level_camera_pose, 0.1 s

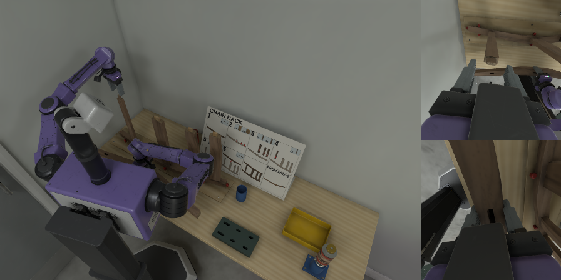R -372 1220 835, 1 100 0, 53 0 85, 48. L -516 923 1157, 0 100 0, 77 0 -64, 58. Base. Camera 1381, -2 76 65, 100 3 0
R407805459501600500553500585048 L371731539500600500577500436058 B500500500

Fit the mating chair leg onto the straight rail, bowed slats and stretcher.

R407790459499600508551494586038
